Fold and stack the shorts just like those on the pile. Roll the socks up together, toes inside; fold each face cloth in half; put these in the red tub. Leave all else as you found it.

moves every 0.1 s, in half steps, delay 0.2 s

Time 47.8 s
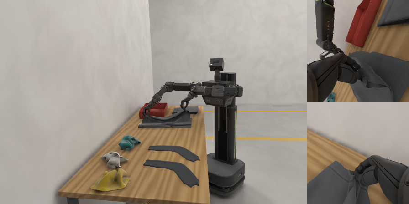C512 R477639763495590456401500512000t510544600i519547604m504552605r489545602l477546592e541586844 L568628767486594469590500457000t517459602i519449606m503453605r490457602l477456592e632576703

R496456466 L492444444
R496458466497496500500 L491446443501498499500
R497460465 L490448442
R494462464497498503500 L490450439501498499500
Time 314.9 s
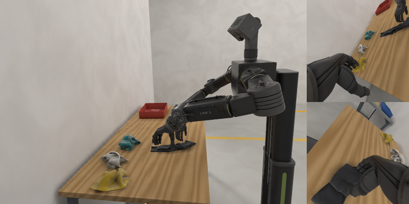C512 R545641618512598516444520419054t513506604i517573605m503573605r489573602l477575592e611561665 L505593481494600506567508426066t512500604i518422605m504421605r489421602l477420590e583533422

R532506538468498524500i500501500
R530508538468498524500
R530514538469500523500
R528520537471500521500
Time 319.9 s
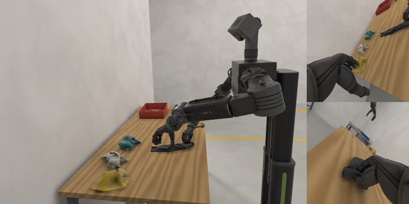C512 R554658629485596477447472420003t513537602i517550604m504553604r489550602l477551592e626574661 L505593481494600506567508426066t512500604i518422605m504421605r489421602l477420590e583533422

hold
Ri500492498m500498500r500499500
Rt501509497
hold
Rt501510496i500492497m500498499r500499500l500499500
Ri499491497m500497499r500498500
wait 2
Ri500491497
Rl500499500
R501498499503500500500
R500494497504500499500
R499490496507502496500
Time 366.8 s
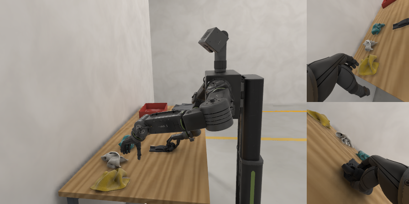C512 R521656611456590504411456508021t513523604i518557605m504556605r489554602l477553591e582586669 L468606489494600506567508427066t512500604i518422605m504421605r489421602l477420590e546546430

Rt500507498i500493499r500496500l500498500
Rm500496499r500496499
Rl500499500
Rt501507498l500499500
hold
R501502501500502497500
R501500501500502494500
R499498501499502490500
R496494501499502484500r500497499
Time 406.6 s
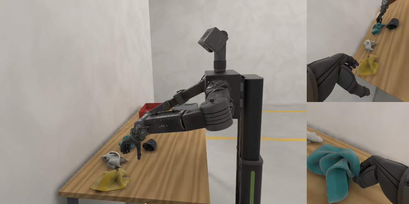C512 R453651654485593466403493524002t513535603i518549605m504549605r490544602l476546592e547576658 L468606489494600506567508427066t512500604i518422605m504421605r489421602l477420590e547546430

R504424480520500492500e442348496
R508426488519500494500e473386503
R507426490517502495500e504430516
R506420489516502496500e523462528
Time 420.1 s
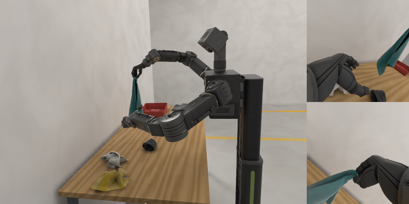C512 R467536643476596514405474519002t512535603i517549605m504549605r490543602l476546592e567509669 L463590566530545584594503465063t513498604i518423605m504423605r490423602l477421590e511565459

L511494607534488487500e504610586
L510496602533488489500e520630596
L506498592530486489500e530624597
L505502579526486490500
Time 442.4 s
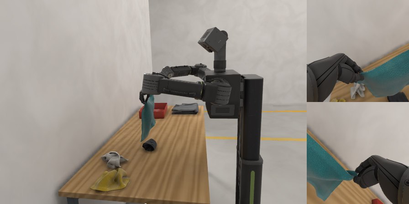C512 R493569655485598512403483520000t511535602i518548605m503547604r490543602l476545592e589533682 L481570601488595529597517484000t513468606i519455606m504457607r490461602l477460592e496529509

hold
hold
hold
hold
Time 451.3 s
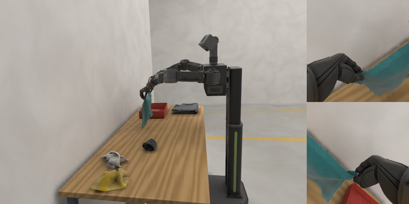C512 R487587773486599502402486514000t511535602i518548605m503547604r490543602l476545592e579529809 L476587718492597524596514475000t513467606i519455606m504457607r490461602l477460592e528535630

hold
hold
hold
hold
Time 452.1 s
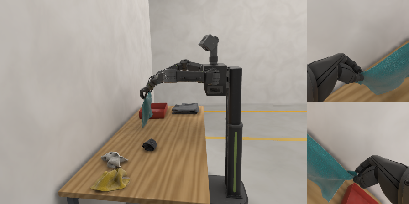C512 R487587773486599502402486514000t511535602i518548605m503547604r490543602l476545592e579529809 L476587718492597524596514475000t513467606i519455606m504457607r490461602l477460592e528535630

R506510500 L504510499
R507520499 L504518499499500501500
R507526499501500501500 L507526499500500503500
R511534498500500503500 L511534498500498503500
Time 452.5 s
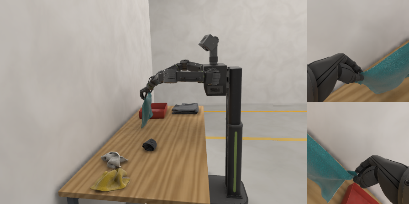C512 R488588773486599502402486514000t511535602i518548605m503547604r490543602l476545592e579530809 L476588718492597524596514475000t513467606i519455606m504457607r490461602l477460592e527536630

R514540498501500504500 L514540498501498504500
R520544498500498506500 L519544497e499520501
R523544498 L521544497501500504500
R528542496500498506500 L527540494501500504500
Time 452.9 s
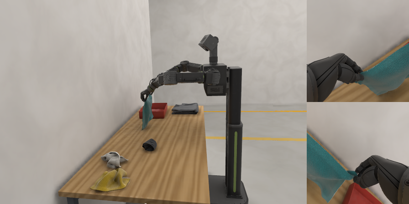C512 R489594773484599503402484514000t511535602i518548605m503547604r490543602l476545592e580533810 L477594718490597524596516476000t513467606i519455606m504457607r490461602l477460592e527539630

R531538493500498506500 L531540493501500504500
R536536492501498507500e511518509 L534536490503500506500
R539532492e516516512 L537532490503502506500
R541530489501496504500 L541530489503502506500
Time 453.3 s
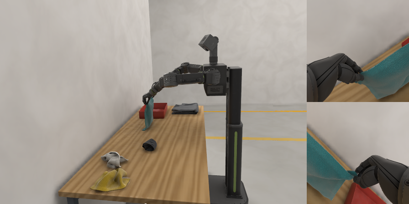C512 R493601772481598502403481513000t511535602i518548605m503547604r490543602l476545592e582537812 L482601717488596525595518476000t513467606i519455606m504457607r490461602l477460592e527543629

R541528489501496504500 L541528489501502504500
R543528490501496504500 L543528490501502504500
R543526490500498506500 L543528490501502504500e505522487
R543528490500498506500 L543528490501502507500e505522490
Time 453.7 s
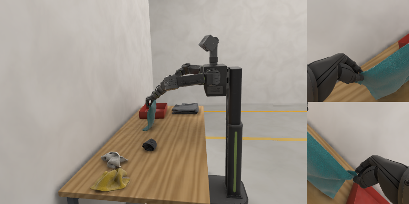C512 R499606771478598503403478511000t511536602i518548605m503547604r490543602l476545592e585540814 L488606716485596526595521475000t513467606i519455606m504457607r490461602l477460592e528547626

R541528489501498507500 L543528490e505522490
R543530490501498507500 L541530489503500506500e505524490
R541530489501498507500 L541530489503500506500
R541530489500498508500 L541530489504500507500
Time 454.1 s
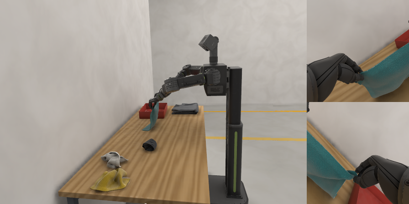C512 R506610770475597503404475510000t511536602i518548605m503547604r490543602l476545592e589544816 L494610714482595526594524475000t513467606i519455606m504457607r490461602l477460592e529551624

R543530490500498508500 L541530489502500509500
R543530490500498508500 L541530489502500509500
R543530490501498507500 L543532490502502509500
R541530489501498507500 L543530490
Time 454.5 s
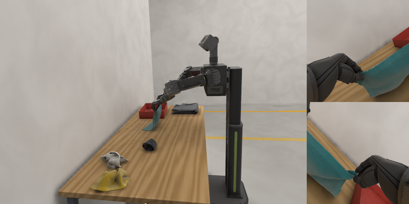C512 R512615768471596503405471509000t512536602i518548606m503547604r490543602l476545592e592549818 L500615713478594528593529475000t513467606i519455606m504457607r490461602l477460592e530556623

R540530490501498507500 L543530490503500506500e507528496
R540530490500498508500 L541530489504500507500e509530498
R541530492500498508500 L540530490502500509500e507528499
R543530490500498508500 L540532490502500509500
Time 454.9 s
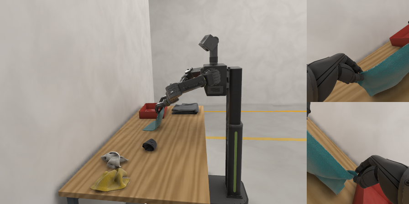C512 R518620767467594503406467508000t512536602i518548606m503547604r490543602l476545592e595553819 L506620712475592529591532475000t513467606i519455606m504457607r490461602l477460592e531561622

R543530490501498507500 L541530492
R543530490501498507500 L543530490503500506500
R543530490501498507500 L543530490503502506500
R541530489501498507500e509522498 L541530489504502507500
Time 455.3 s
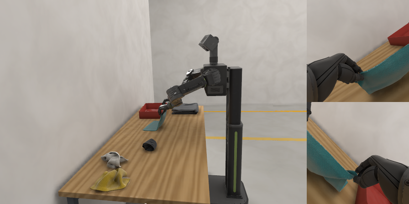C512 R524625766463593503407463507000t512536602i518549606m503547604r490543602l476545592e599557819 L512625710472591530590536476000t513467606i519455606m504457607r490461602l477460592e533566622

R541530489501498507500e511520500 L541530489
R540528490501498507500e508516500 L541530489503500506500
R543530490500496506500 L541530489503500506500e524548491
R541528492500498506500 L543530490503500506500e533558486
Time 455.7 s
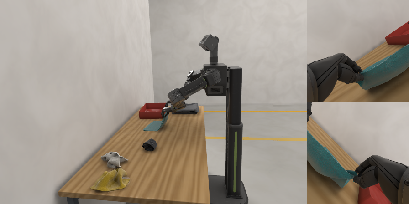C512 R530630764459591503409459505000t512536602i518549606m503547604r490543602l476545592e601560819 L518630709469590532589539475000t513467606i519455606m504457607r490461602l477460592e535571621

R543530490500498506500 L543528490503502506500e540562479
R541530489500498506500 L541530489503502506500e543560479
R541530489501498507500 L540530487503502506500e545558481
R541530489501498507500e519530497 L541530489504500507500e547556481
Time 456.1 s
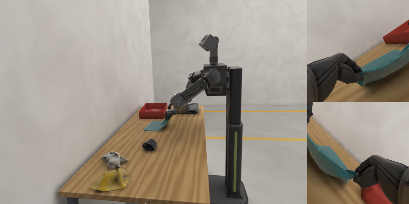C512 R536634763456590502410456504000t512536602i518549606m503547604r490543602l476545592e603564819 L525634708466588533587542475000t513467606i519455606m504457607r490461602l477460592e540580619

R543530490501498507500e526534495 L541530489502500509500e549556482
R543530490501498507500e526534495 L541530489e552554485
R543530490500498508500e527534494 L541530489501500507500e553552484
R541528492500500508500e527534494 L543530490504498507500e556550484
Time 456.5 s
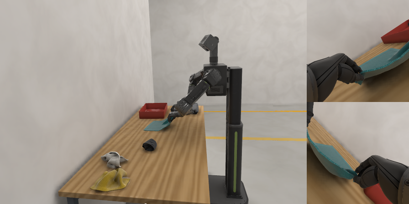C512 R543639762453588502412453503000t512536602i518549606m503547604r490543602l476545592e606569819 L530639706463586534585546476000t513467606i519455606m504457607r490461602l477460592e548589616

R540528490e524532491 L540530490504498507500e556546487
R539526492500500506500e522530491 L537528490504498507500e553540489
R533524491500500506500e517526492 L533524491e546532491
R527520494500500506500e517522492 L529518493503500506500e537526493
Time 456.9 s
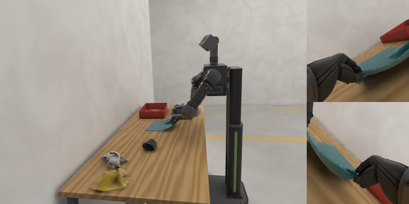C512 R549644761450586502414450503000t512536602i518549606m503547604r490543602l476545592e610574818 L536644705460585535584549477000t513467606i519455606m504457607r490461602l477460592e556596614

R521514494e516518494 L521514494e530520494
R513508496 L514510495
hold
hold
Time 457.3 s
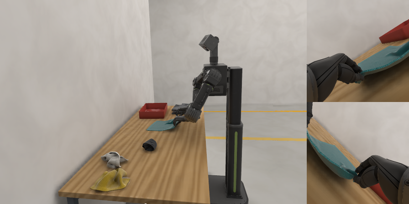C512 R552646760448585502415448503000t512536602i518549606m503547604r490543602l476545592e612577817 L540646704458583536583551478000t513467606i519455606m504457607r490461602l477460592e562600613

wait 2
R501498499501500501500
L501498499
R501496499500500500500 L500494500
R500492500500500497500 L496490498499500499500e506500495
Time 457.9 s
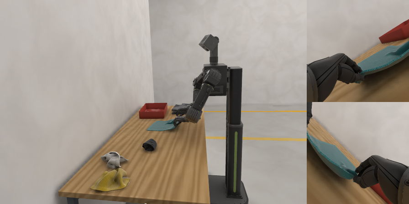C512 R552647760447585502415447503000t512536602i518549606m503547604r490543602l476545592e613577817 L540647704458583536583552478000t513467606i519455606m504457607r490461602l477460592e562600612

R499486499499502496500 L492484500497500497500e507500490
R496480498500502494500 L489480497496502493500e506496486
R494476500500504492500 L483472496496504493500e506494483
R492472500499504490500 L479468498495504491500e505492482
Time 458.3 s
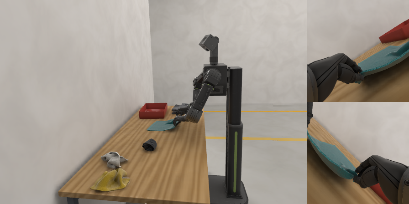C512 R552645760449586502414449504000t512536602i518549606m503547604r490543602l476545592e613576817 L539645704459584535584550477000t513467606i519455606m504457607r490461602l477460592e563600611

R489470502500504489500 L476466498495504491500
R487468501500504489500 L475466499493504490500
R486470502500506489500 L472466499493504490500
R486470502499506487500 L470466500493506490500
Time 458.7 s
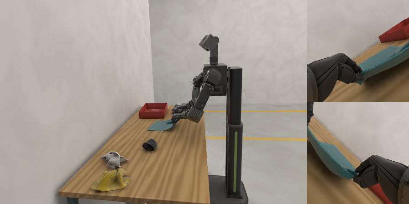C512 R550641760454589503411454506000t512536602i518549606m503547604r490543602l476545592e613573818 L536640704464587533586545474000t513467606i519455606m504457607r490461602l477460592e563598609

R483472502499506487500 L467470500493506490500
R483474502499504487500 L466470501493506490500
R480476502498504486500 L465474503492504488500
R479476503499504484500 L465476503491504487500
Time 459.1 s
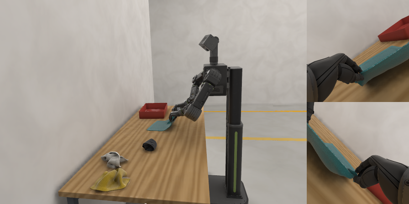C512 R548637761461592504409460509000t512536602i518549606m503547604r490543602l476545592e611570819 L531636704471590531587539470000t513467606i519455606m504457607r490461602l477460592e558594608

R477478505498504483500 L463478504491506487500
R476478506498504483500i499490497 L463478504491506487500
R474480507498504483500 L462478505492504486500
R473482506499504484500 L462480505492504486500
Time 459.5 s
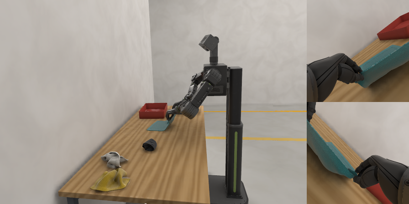C512 R544634762469595504406469511000t512536602i518549606m503547604r490543602l476545592e609567820 L525632705478594527589531465000t513467606i519455606m504457607r490461602l477460592e553590609

R471482507499504484500r500499500 L460480507492504486500e463466513
R470484506498504486500m500498500 L460482507491504487500
R469486507498504486500t502510497 L460484507491504487500
R469486507496504484500 L460486507491504487500
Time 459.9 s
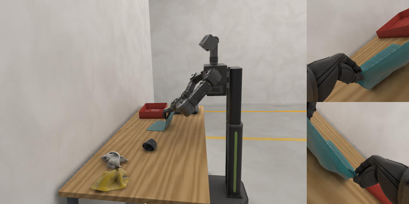C512 R540631763477597504404477513000t512536602i517548606m503546604r490543602l476545592e606565820 L519630706486596523590522462000t513467606i519455606m504457607r490461602l477460592e548585611

R467488509498504483500i500490496l501499500 L460488507492504486500
R467490509498504483500t502510496i500489496m500498499r500499500 L459490508492504486500
R467492509498504483500l500498500e466482493 L459492508492504486500
R466494510498504483500 L457494510492504486500
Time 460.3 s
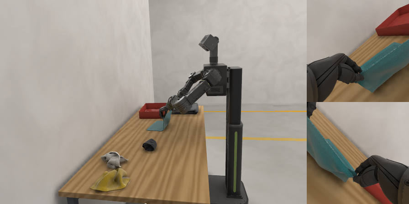C512 R535630764486599502402486516000t513536603i518548606m503546604r490542602l477544592e602563819 L513628707494598518590513459000t513467606i519455606m504457607r490461602l477460592e544581614

R466496510497504481500 L457498510492504486500
R464498511497504481500 L457500510492504483500
R464500511497504481500t501510496 L457502510492504483500
R461500511497504481500 L457502510492502483500
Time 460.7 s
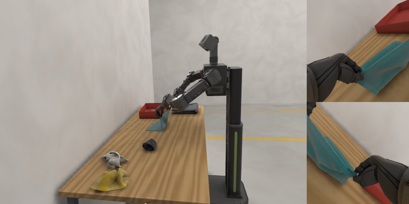C512 R530629765496600501402496518000t513537603i519548606m503545604r490542602l476542592e597560818 L506628709503599514590504457000t513467606i519455606m504457607r490461602l477460592e540578618

R463502510497504481500 L460504510492502483500e474478537
R460502510497504481500 L459506511491502484500
R461504508497504481500 L460508510491504484500
R461506511495504483500 L460510510491504484500
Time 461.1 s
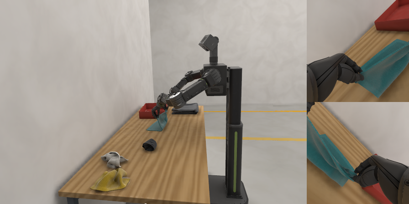C512 R524630767507600499402507520000t513537603i519548606m503544603r490542602l476542592e592559816 L500629710513599510589493456000t513467606i519455606m504457607r490461602l477460592e536575623

R461508511495504483500e460490480 L461510511492502483500
R461510511495504483500 L461512511492502483500
R466508510496504484500 L466510510492502486500
R470508509498504486500 L470510509493502487500
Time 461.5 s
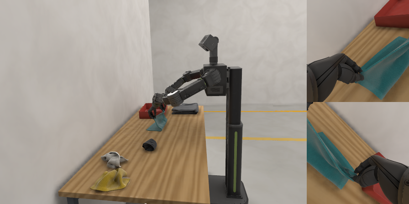C512 R518631769517599496404517522000t513537603i519548606m503544603r490542602l476542592e587558814 L493631712522597505587482455000t513467606i519455606m504457607r490461602l477460592e533573630

R476506506498502489500 L477510508495502491500
R483504505499502493500 L484508506496500493500
R490502501499500496500 L491504502
R496500501
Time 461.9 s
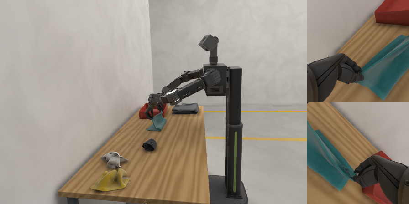C512 R513633770524597494406524523000t513537603i519548606m503544603r490542602l476542592e582558811 L489632714528596501586475455000t513467606i519455606m504457607r490461602l477460592e532572636

hold
L501498499
hold
hold
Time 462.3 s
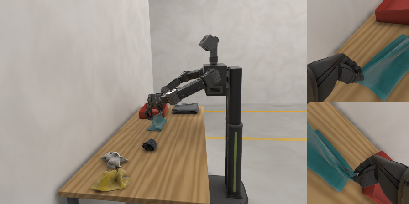C512 R513633771524597494406525523000t513537603i519548606m503544603r490542602l476542592e582558810 L489633714529596501586474455000t513467606i519455606m504457607r490461602l477460592e532572637

hold
R503502497 L501502499
R503516497e497518497 L501516499e500516503
R501534499e496536496 L501534499e500534503
R501554499e496554496 L503554497e500552503
R501564499e496562496 L501564499e501560504
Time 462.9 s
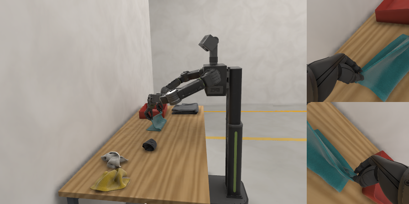C512 R513635771524597494406525523000t513537603i519548606m503544603r490542602l476542592e582560810 L489635714529596501586474455000t513467606i519455606m504457607r490461602l477460592e532574637

R501564499e496562496 L501564499e501562504
R501560499e497560497 L501560499e501560504
R503548497e497554500 L503548497e499554501
R503530497e497540500 L503530497e497540500
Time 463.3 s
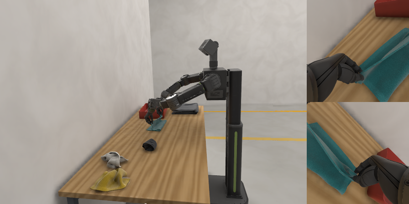C512 R512645771525597494406525523000t513537603i519548606m503544603r490542602l476542592e581569810 L488645714529596501586474455000t513467606i519455606m504457607r490461602l477460592e532584637

hold
hold
hold
hold
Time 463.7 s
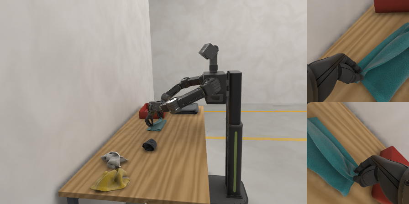C512 R513649771524597494406525523000t513537603i519548606m503544603r490542602l476542592e582574810 L488649714529596501586474455000t513467606i519455606m504457607r490461602l477460592e532588637

R499500501500502497500 L500500500500502497500
R496500501499502493500 L497502503499502496500
R490502504498502491500 L490502504498502491500
R486504505496502487500 L486504505495502488500
R481506506496502484500 L481506506492502486500
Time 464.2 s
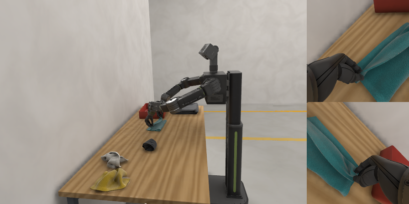C512 R512649771526596494407527524000t513537603i519548606m503544603r490542602l476542592e581574810 L488649714530595500585473455000t513467606i519455606m504457607r490461602l477460592e532588638

R480506508495502480500 L480506508492504483500
R477506508494504479500 L477506508491504481500
R478506509494504479500 L477506508491504481500
R477506508495504480500 L480506508491504481500
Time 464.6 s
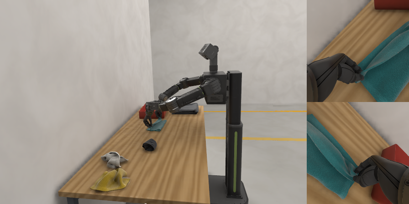C512 R509650772535593491410536524000t513537603i519547606m503544603r490542602l476542592e576575806 L485650715538592496582464455000t513467606i519455606m504457607r490461602l477460592e531588646

R481504506495502483500 L483504508492504483500
R486502505495502486500 L488504505493502487500
R490500504496502490500 L493502504495502491500
R494500500499500493500
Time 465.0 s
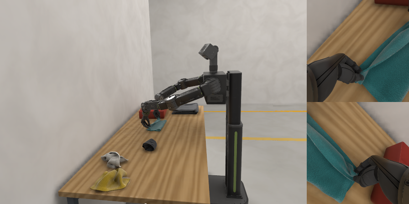C512 R506651773545589487415546524000t513537603i519547606m503544603r490542602l476542592e572576802 L482651716548587491576454455000t513467606i519455606m504457607r490461602l477460592e531586659

hold
hold
R501498499 L503498497500500500500
hold
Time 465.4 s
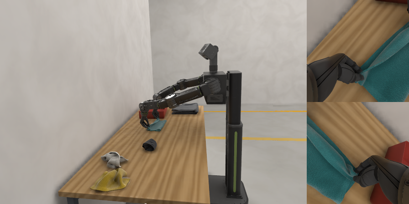C512 R505651774548587486417550524000t513537603i519547606m503544603r490542602l476542592e570576800 L481651717550586489575451455000t513467606i519455606m504457607r490461602l477460592e532585663

hold
hold
hold
hold
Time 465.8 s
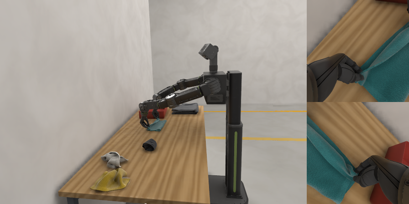C512 R505651774548587486417550524000t513537603i519547606m503544603r490542602l476542592e570576800 L481651717550586489575451455000t513467606i519455606m504457607r490461602l477460592e532585663

L504498496
hold
hold
L504498496
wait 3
Rt501508497i498491497r499501500l500501500
